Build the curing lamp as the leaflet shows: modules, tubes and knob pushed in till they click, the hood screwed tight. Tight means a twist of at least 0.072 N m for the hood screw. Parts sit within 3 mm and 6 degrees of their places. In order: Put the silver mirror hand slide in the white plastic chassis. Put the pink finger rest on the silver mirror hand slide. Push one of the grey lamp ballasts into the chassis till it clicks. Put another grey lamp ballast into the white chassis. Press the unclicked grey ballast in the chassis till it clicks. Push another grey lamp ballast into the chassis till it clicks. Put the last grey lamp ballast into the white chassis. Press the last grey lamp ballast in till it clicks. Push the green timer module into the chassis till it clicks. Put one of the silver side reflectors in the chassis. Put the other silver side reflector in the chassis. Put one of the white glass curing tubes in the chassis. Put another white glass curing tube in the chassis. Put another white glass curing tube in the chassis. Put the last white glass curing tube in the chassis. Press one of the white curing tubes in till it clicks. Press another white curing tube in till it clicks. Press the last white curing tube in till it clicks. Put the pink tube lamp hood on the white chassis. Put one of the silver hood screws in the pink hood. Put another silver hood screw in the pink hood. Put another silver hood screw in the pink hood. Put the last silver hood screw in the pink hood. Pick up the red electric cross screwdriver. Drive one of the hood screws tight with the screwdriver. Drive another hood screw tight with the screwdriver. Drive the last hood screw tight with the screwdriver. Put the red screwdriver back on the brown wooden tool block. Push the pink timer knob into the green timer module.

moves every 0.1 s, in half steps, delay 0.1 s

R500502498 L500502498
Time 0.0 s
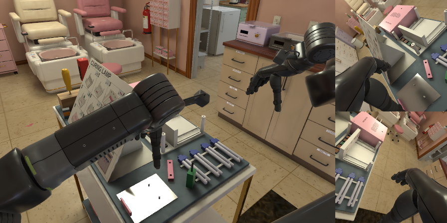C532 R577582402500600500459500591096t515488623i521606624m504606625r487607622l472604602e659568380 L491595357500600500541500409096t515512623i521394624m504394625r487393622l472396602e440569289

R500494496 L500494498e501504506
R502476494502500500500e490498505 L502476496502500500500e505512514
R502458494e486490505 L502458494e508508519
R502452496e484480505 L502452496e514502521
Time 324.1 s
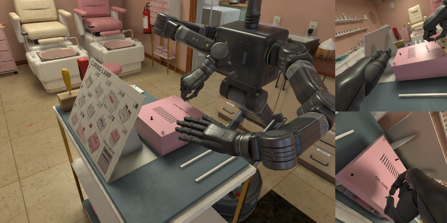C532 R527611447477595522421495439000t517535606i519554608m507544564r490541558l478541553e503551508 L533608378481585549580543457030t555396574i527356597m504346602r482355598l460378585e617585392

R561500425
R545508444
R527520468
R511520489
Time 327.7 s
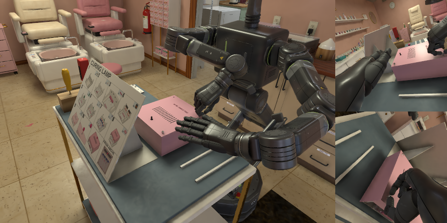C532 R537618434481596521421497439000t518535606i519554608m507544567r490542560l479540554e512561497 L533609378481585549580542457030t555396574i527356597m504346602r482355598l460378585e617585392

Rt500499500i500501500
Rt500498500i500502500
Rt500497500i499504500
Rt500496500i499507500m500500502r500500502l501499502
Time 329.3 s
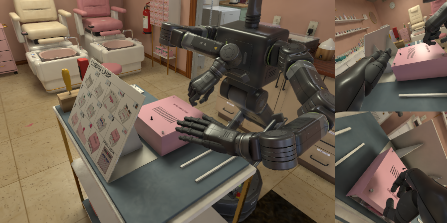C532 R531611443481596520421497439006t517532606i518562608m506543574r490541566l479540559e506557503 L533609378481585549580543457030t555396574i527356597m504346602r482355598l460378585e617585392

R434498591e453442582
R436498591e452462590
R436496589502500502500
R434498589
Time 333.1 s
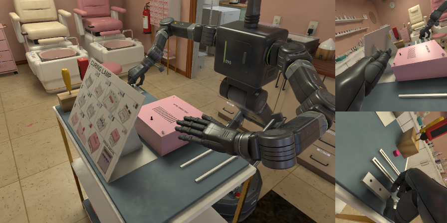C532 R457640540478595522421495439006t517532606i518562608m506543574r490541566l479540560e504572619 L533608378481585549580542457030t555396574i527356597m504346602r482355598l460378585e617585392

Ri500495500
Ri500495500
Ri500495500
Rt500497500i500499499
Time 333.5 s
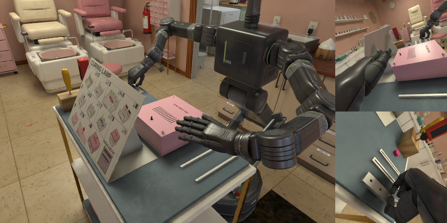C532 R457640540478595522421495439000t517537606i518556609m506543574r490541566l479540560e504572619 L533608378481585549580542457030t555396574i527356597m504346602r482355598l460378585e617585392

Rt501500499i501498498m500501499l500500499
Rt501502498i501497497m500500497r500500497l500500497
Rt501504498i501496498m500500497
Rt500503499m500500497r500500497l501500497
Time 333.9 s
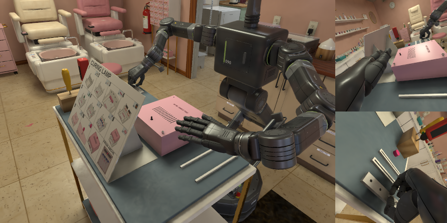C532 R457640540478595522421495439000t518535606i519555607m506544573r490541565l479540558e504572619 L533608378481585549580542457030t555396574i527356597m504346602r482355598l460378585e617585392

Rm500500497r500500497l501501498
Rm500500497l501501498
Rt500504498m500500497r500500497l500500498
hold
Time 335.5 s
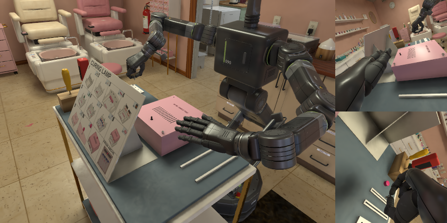C532 R461614512478595522421495439000t518535606i519554607m506544564r490542558l479541552e489561598 L533608378481585549580542457030t555396574i527356597m504346602r482355598l460378585e617585392

R515484397e469474391
R515494393e476480386
R515498393e486486384
R517498395e491492391
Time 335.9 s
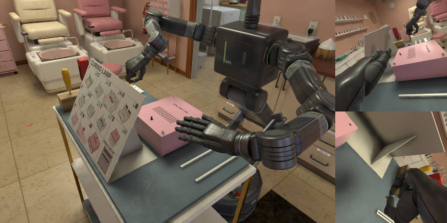C532 R464612487478595522421496439000t518535606i519554607m506544564r490542558l479541552e482554570 L533609378481585549580542457030t555396574i527356597m504346602r482355598l460378585e617586392

R517496395e499494390
R515498399e505500396
R515496397e513498399
R515498395
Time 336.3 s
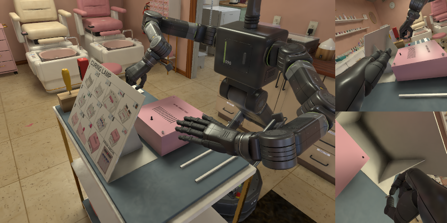C532 R466612468478595522421496439000t518535606i519554607m506544564r490542558l479541552e482553553 L533609378481585549580542457030t555396574i527356597m504346602r482355598l460378585e617586392

R515494399
R516502409
R510506429
R506518456
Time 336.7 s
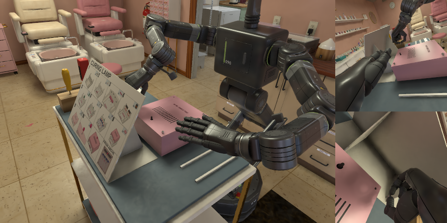C532 R469611447478595522421496439000t518535606i519554607m506544564r490542558l479541552e487555532 L533609378481585549580542457030t555396574i527356597m504346602r482355598l460378585e617586392

R502520482
R500512496
hold
hold
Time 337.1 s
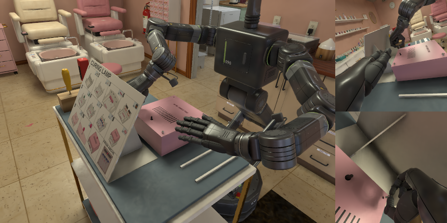C532 R470615442478595522421495439000t518535606i519554607m506544564r490542558l479541552e489558526 L533609378481585549580542457030t555396574i527356597m504346602r482355598l460378585e617586392

hold
hold
R500498504
R499498506
R499498506
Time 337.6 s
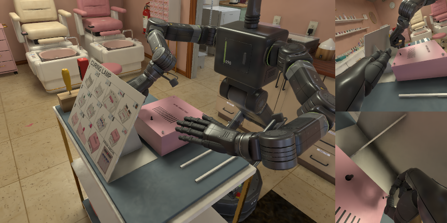C532 R470615442478595522421495439000t518535606i519554607m506544564r490542558l479541552e489558526 L533609378481585549580542457030t555396574i527356597m504346602r482355598l460378585e617586392

hold
hold
hold
R502500502496500496500
R502502502493500491500
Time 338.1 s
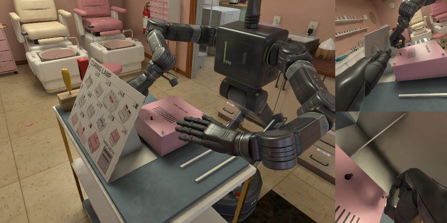C532 R470615443478595521421495439000t518535606i519554607m506544564r490542558l479541552e489558526 L533609378481585549580542457030t555396574i527356597m504346602r482355598l460378585e617586392

R500504502
R500502502
R502504502
R502506502e502498498
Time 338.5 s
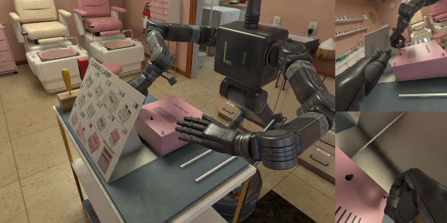C532 R470616443481596519421496439000t518535606i519554607m506544564r490542558l479541552e488559527 L533609378481585549580542457030t555396574i527356597m504346602r482355598l460378585e617586392

hold
R498500504
R500502504
R500502502
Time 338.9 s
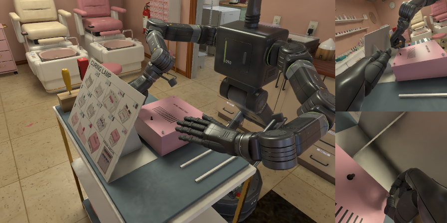C532 R470617443481596519421496439000t518535606i519554607m506544564r490542558l479541552e488559527 L533609378481585549580542457030t555396574i527356597m504346602r482355598l460378585e617585392

R500502502
R500504502
hold
hold
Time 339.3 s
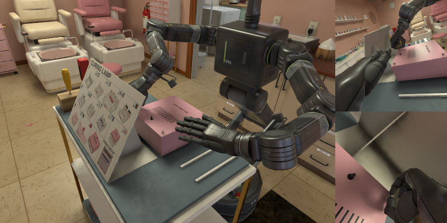C532 R470618442481596519421496439000t518535606i519554607m506544564r490542558l479541552e488559527 L533609378481585549580542457030t555396574i527356597m504346602r482355598l460378585e617585392

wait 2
Rt500502499i500498499
Rt500500499i500499500
Rt500499500i500501500
Rt500498500i500502500
Rt500497500i500503500
Rt500496500i499507500m500499504r500498503l500498502
Rt500498500m500499507r500497504l500498503
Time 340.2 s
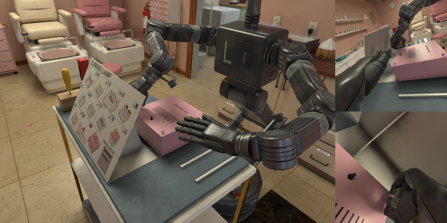C532 R470618442481596519421496439002t518533606i519556607m506544564r490542558l479541552e488559527 L533609378481585549580542457030t555396574i527356597m504346602r482355598l460378585e617585392

Rm500499507r500499506l500499502
Rm500500505l500500502
Rm500500503r500501503
R502496504r500500502l500500502
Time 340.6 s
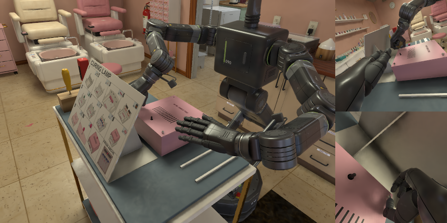C532 R470618442481596519421496439006t518531606i518562607m506543572r490540564l478540555e488559527 L533609378481585549580542457030t555396574i527356597m504346602r482355598l460378585e617585392

R502490504m500500501r500500502
R499476510l500500502
R496460520
R492466547l501500502
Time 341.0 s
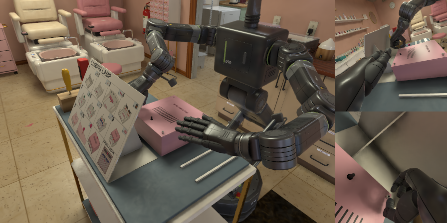C532 R470615443481596519421496439006t518531606i518562607m506543574r490540566l478540558e488557529 L533609378481585549580542457030t555396574i527356597m504346602r482355598l460378585e617585392

R487492579
R483516603e472496592
R481524611502500500500
R483522611
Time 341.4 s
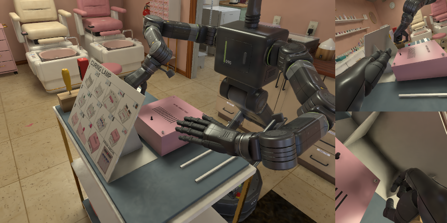C532 R467615460481596518421496439006t518531606i518562607m506543574r490540566l479539559e483556547 L533609378481585549580542457030t555396574i527356597m504346602r482355598l460378585e617586392

R483522609502500500500
R483524607
R483524607502500502500e502510598
R483522607
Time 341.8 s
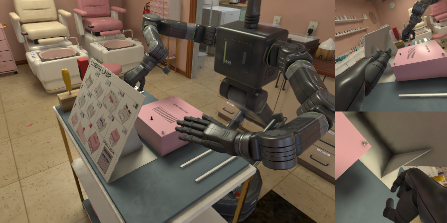C532 R464619479480596519421496439006t518531606i518562607m506543574r490540566l479540559e481559563 L533608378481585549580543457030t555396574i527356597m504346602r482355598l460378585e617586392

R483520605
R483524605502500500500
R483522601
R483522601
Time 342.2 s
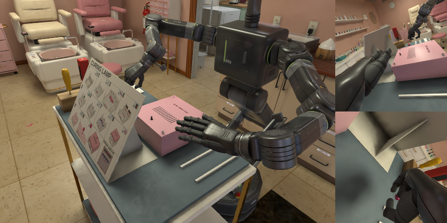C532 R460624500479596520421495439006t518531606i518562607m506543574r490540566l479540559e484562584 L533609378481585549580542457030t555396574i527356597m504346602r482355598l460378585e617585392

R486522599
R486522599502500502500
R484520599
R484520599
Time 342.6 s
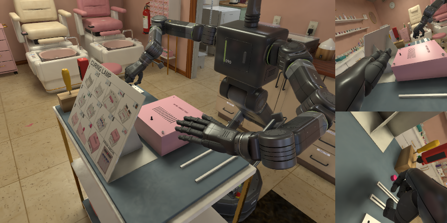C532 R457629521478596520421495439006t518531606i518562607m506543574r490540566l479540559e492567604 L533608378481585549580542457030t555396574i527356597m504346602r482355598l460378585e617585392

R486522599
R486524589
R490526569502500502500
R494528544
